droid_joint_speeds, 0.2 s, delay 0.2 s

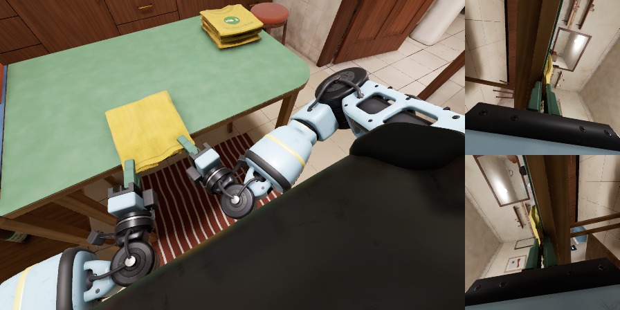R joints 100 30 -116 124 -37 -92 18, 505 -69 5, 98 21 -1, -1 0 -100, 6. L joints 88 32 -104 123 -43 -87 9, 501 62 4, 98 -20 0, 0 0 100, 7. Torso joints 331. Base. Head -30 58. Camera 198 -34 397, 46 -27 -85, -50 -87 0

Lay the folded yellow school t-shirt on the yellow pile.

[0.06, 0.05, 0.10, 0.13, 0.25, 0.04, -0.06, 0.96, 0.06, 0.02, 0.11, 0.14, 0.34, 0.00, -0.14, 0.95, 0.000, 0.000, 0.000, 0.00, 0.00, 0.00]
